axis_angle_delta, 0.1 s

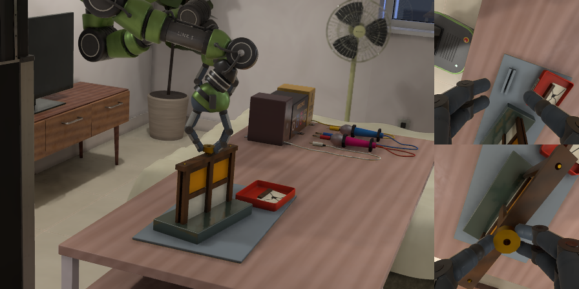R 642 -41 207, 2 1 -100, 80 60 2, 21, tips 0 -21 145, 12 18 145, -12 17 146. L 499 240 259, 0 0 -100, 93 38 0, 40, tips 0 29 146, 12 -28 147, -12 -28 146. Base. Camera 1440 -1504 700, -45 85 -28, 87 48 6

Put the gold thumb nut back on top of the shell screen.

right position: 0.0 0.2 0.0; rotation: 0.01 0.01 -1.00 35.0; gripper: 0.6; thumb: 0.0 1.4 -0.5; index: 0.0 -1.0 -0.3; middle: 0.0 -0.9 -0.4
left position: 0.1 0.0 0.0; rotation: -0.62 0.78 0.01 0.1; gripper: 3.9; thumb: 0.0 0.0 0.0; index: 0.0 0.0 0.0; middle: 0.0 0.0 0.0
base: 0.0 0.0 0.0
